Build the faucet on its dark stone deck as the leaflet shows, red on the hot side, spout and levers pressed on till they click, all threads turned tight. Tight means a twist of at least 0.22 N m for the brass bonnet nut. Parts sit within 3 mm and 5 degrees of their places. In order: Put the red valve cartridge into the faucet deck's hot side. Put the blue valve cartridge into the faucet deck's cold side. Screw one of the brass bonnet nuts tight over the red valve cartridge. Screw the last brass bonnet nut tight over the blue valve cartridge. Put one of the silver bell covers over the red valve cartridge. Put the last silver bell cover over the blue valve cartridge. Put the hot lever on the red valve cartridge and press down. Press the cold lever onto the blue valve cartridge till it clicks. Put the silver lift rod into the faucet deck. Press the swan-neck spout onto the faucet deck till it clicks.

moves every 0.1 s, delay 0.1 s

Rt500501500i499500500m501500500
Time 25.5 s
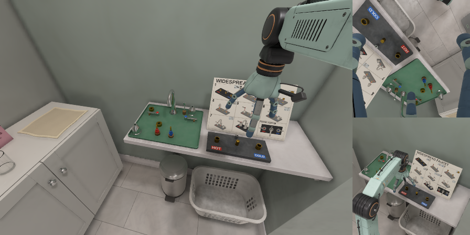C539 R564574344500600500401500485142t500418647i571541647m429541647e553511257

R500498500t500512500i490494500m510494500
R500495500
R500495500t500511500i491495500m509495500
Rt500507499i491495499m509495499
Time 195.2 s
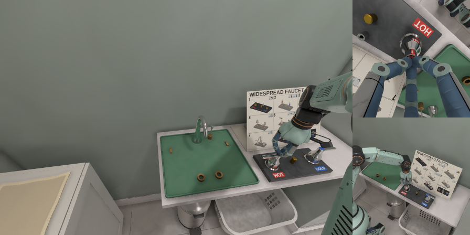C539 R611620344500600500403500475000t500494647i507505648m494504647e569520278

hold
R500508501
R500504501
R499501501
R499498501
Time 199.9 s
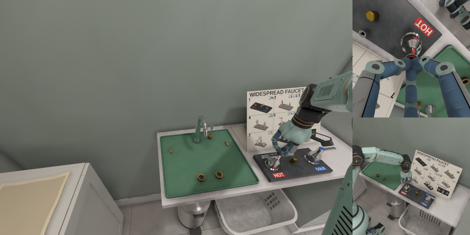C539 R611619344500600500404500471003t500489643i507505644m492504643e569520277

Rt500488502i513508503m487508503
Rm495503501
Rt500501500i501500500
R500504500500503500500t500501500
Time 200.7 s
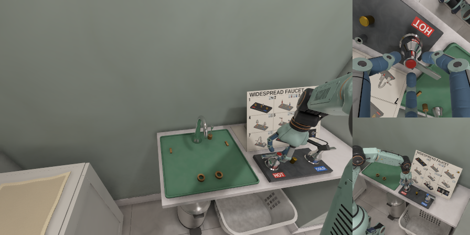C539 R610624344500600500402500481038t500473646i523514647m477513647e569521278

hold
hold
hold
Rt500504501i495497500m505497500
hold
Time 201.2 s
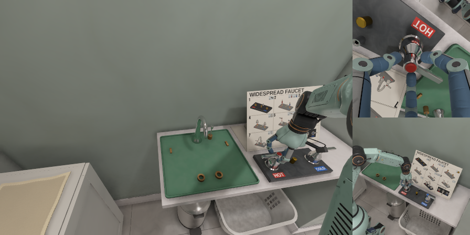C539 R610626344500600500402500481035t500474646i522512647m478513647e570521279

Rt500505500i495497500m505497500
Rt500506500i495497500m505497500
Rt500506500i495497500m505497500
Rt500506500i495497500m505497500
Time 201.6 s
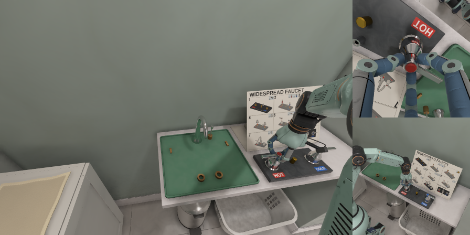C539 R610626344500600500402500481022t500480647i516509647m484509647e570521279

Rt500500499i499500499m505497499
Rt500507497i492495496m507496497
Rt500518491i478487486m520488487
Rt500524487i472483480m526485481
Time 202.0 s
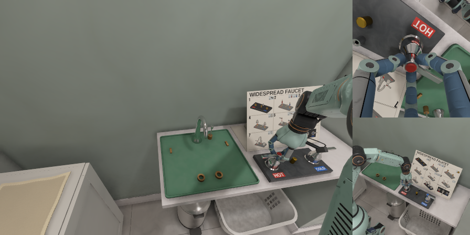C539 R610625344500600500402500481019t500481647i515509647m487508647e570521279

hold
R500501500
R500500500t500522488
R500499500
R500498500
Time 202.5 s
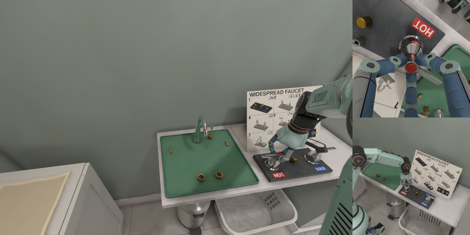C539 R610626344500600500402500481016t500483646i514509647m488507646e570521279

R500496500
R500496500
hold
hold
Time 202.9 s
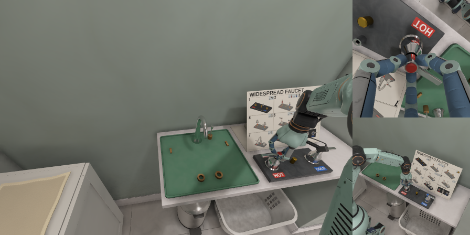C539 R610625344500600500402500481016t500483646i514509647m488507646e569521279

hold
R500496500
R500491500
R500486500
R500485500t500523487i472482479m526485481
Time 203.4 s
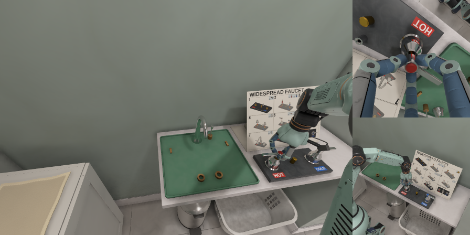C539 R610623344500600500402500481016t500483646i514509647m488507646e569521278

R500490500t500526485i469480475m529484477
Rt500528483i467479472m532482474
R500499500t500529482i465478470m533481472
hold
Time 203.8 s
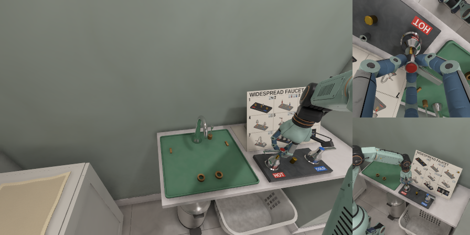C539 R610618344500600500402500481016t500483646i514508647m488508646e568520277

R500500500
R500502500500495500500
R500504500500490500500
R500505500500491500500
R500505500500495500500
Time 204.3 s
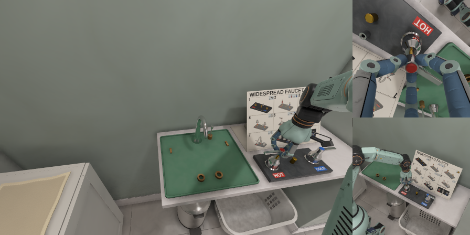C539 R611619344500600500403500474016t500484646i514508647m488507646e569520277

R500505500
R500505500
R500505500
R500506500
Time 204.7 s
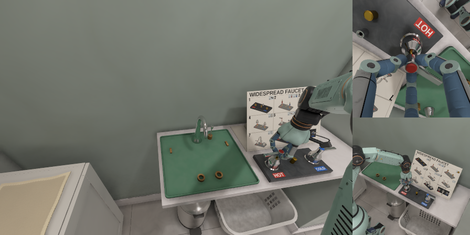C539 R611622344500600500405500470016t500484646i514508647m488507646e569520278

R500506500
R500506500
R500506500
R500506500
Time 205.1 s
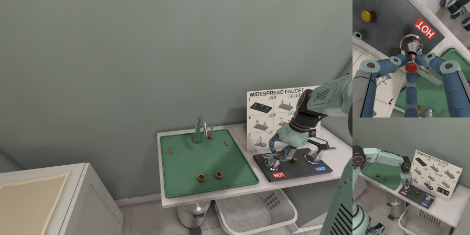C539 R611624344500600500405500470016t500484646i514508647m488507646e569521279

R500504500
hold
hold
Rt500515493i480488488m518489489
Rt500499500i499500500m501500500
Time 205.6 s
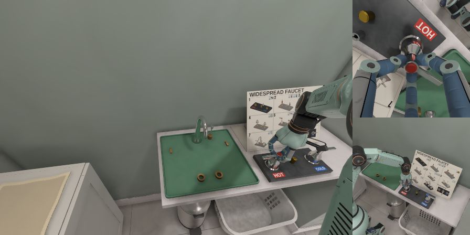C539 R611626344500600500405500470015t500484646i514508647m488508646e570521279

Rt500498500i502501500m498501500
Rt500496500i503502500m497502500
Rt500495499i505503499m494504499
Rt500494500i505503499m493504500
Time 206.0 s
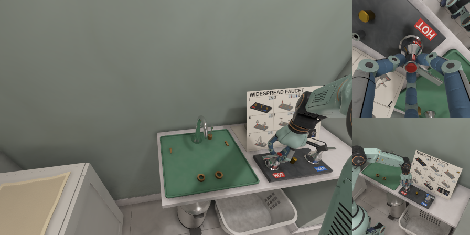C539 R611626344500600500405500470021t500481647i517510647m486509646e570521279

Rt500497500m495503500
Ri501501500m497501501
Rt500501500
hold
R500497500
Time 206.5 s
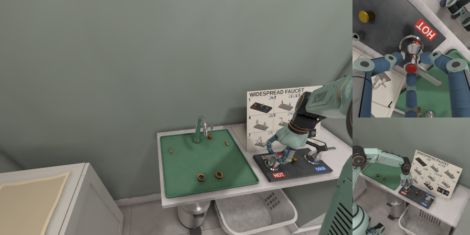C539 R611626344500600500405500470032t500476646i521512646m479512647e570521279

R500492500
R500487500
R499485500
R499488500
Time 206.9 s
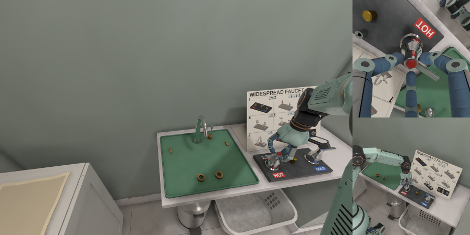C539 R611622344500600500405500470032t500477646i520512646m479512647e569521278

R500494501
hold
R500500500
hold
Rt500505500i496497500m505497500
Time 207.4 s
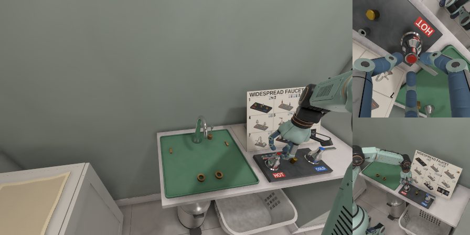C539 R610620344500600500405500470032t500477646i520512646m479512647e569520277

hold
Rm505497500
Rt500505500i496497500m505497500
Rt500505500i496498500m505497500
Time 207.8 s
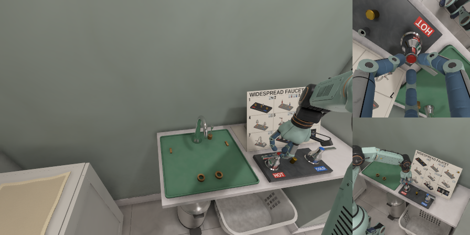C539 R610620344500600500405500470022t500481646i517510646m484509647e569520277

Ri496498500m505497500
Rt500505500i495498500m505497499
Rt500505500i496498500m505497499
Ri496497500m505497500
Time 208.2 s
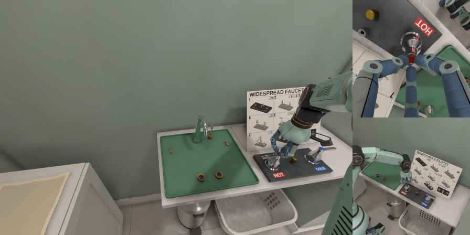C539 R610620344500600500405500470010t500487647i512507647m489506647e569520277

Rt500505500i495497500m504498500
Rt500505500m504498500
Rt500505500i495497500m504498500
R500502500t500501499i498499499m502499499
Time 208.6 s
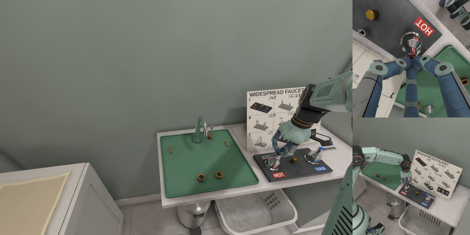C539 R610620344500600500405500470001t500492647i508505647m493504647e569520277

R500505499t500504498i494496497m506496497
R500507499t500505497i493496496m507495496
R500510500
R500514501t500508497i491495496m509494495
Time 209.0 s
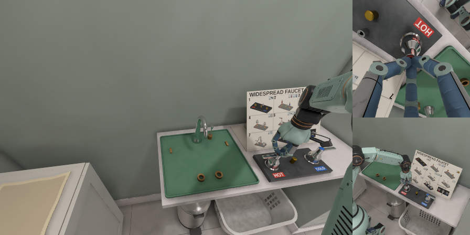C539 R610620344501600500405501470000t500492647i507504647m494504647e569520278

R500517501
R500518501
hold
R500515501
R500510501
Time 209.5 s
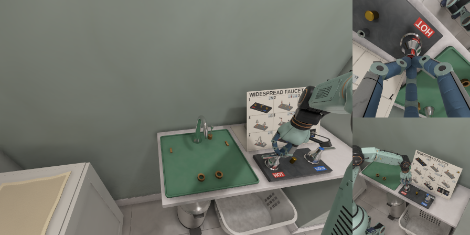C539 R611621345501600501405502470000t500492647i508504647m494504647e569520278

R500506501
R500502501
R500501501500500501500
R500501501i491495495
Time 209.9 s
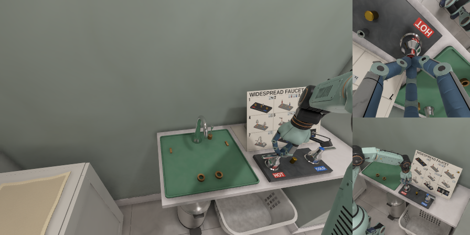C539 R610620344501600500405501470000t500492648i507504647m494504647e569520277

R500503501
R500507501
R500509501
R500510501
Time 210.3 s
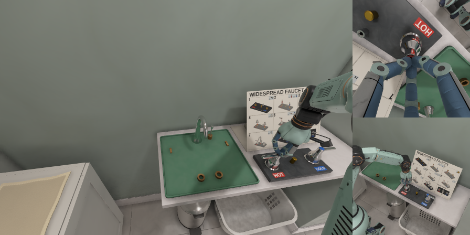C539 R611620344500600500405500470000t500493647i507504647m494504647e569520278

R500508501
R500504501
R500501501
R500498501
R500497501
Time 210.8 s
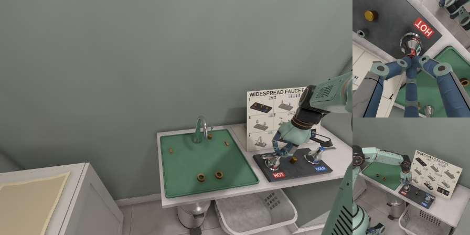C539 R610620344500600500405500470000t500493647i507504647m494504647e569520277

Rt500507496i491495494m509494494
Rt500508496i490494494m510494494
Rt500509495i489494493m512493493
Rt500510495i488493493m513492492
R500499500t500508495i490494493m510494493
R500496500t500498498i499500497m500499497
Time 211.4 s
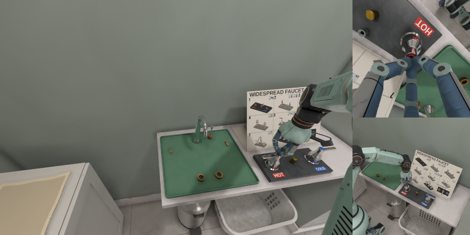C539 R610620344500600500405500470000t500493647i507504647m495504647e569520277

R497492502t500487499i510506499m489506499
R491486506500502500500t500484500i513508500m486508500
R481485513500504500500
R470487522500506500500
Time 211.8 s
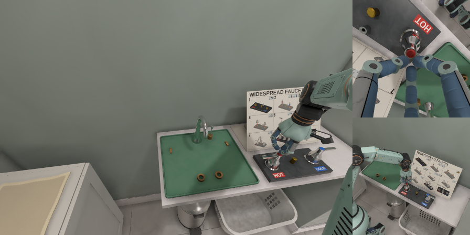C539 R609616345500600500404500471014t500484646i513507645m488507646e568519276

R462492529500507500500
R458495531500508500500
R458497531500508500500
R458497532500508501500
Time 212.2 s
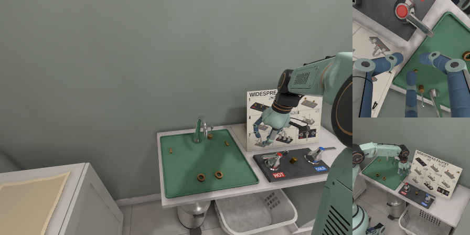C539 R593612357501600500402501481030t500477647i520511646m480511647e564521280

R457497532500508501500
R457497532501508501500
R457498532501508501500
R458498532500508500500
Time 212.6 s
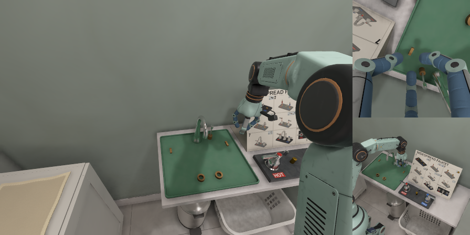C539 R575610371500600500400500493030t500477647i520511646m480512647e559525288

R459499531500508500500
R460502529501507501500
R466506524501506501500
R477511517
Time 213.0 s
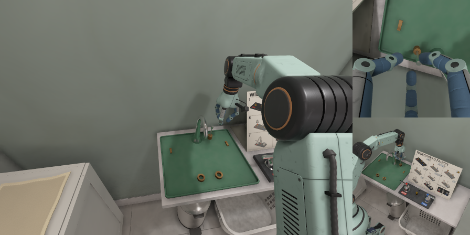C539 R556610384500600500400500505030t500477647i520511646m480512647e554534298

R488511510
R496506504
hold
hold
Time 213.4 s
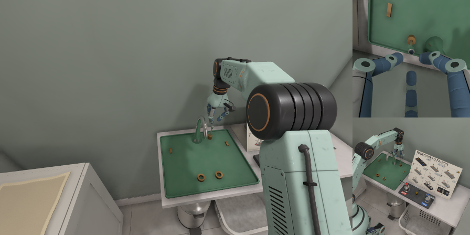C539 R550614389500600500400500508030t500477647i520511646m480512647e552538303

hold
R500509500
R500517500
R500523500
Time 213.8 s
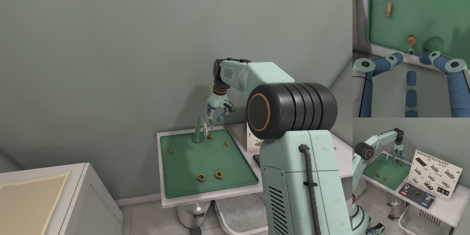C539 R550615389500600500400500508030t500477647i520511646m480512647e552538303

R500524500
R500520500
R500514500
R500508500
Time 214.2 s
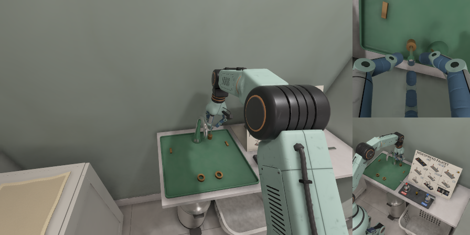C539 R550625389500600500400500508030t500477647i520511646m480512647e552540305

hold
hold
hold
Rt500505500i496498500m505497500
hold
